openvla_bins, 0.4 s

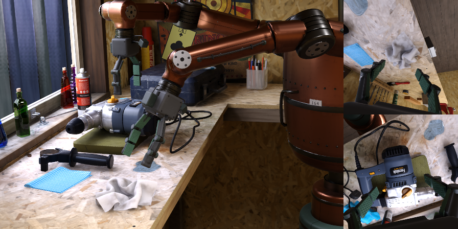R -150 -84 1925, 3 97 26, -38 25 -89, 138. L -91 108 1469, -43 90 -5, 51 20 -84, 100. Camera 587, -3 -97 -25

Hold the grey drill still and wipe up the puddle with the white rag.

128 129 129 128 133 129 255 126 132 128 126 127 131 185
